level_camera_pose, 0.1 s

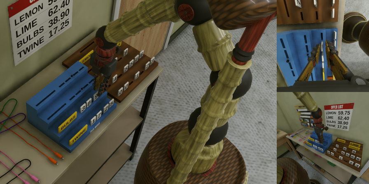R 41 1184 993, -1 100 0, 82 1 -57, 18. Camera 1302, 13 76 64, 99 -17 0
R510796498499600500582501443018

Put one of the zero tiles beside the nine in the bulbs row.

R516796503499600500582501443018
